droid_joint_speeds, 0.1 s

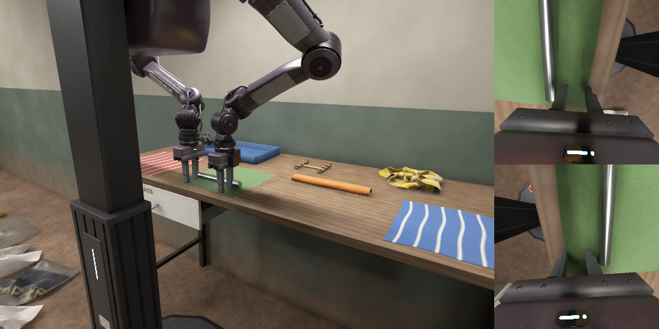R joints 48 29 -109 103 -56 -44 66, 232 -78 866, 0 0 -100, 100 0 0, 32. L joints 50 28 -111 102 -55 -42 67, 236 80 866, 0 0 -100, -100 0 0, 32. Torso joints 945. Base. Camera -459 -627 1202, 80 54 -28, 56 -83 0

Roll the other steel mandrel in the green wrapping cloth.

[-0.01, -0.01, -0.01, -0.02, 0.03, -0.01, -0.02, 0.70, -0.01, 0.02, -0.02, -0.01, 0.05, 0.00, -0.04, 0.71, 0.000, 0.000, 0.000, 0.00]
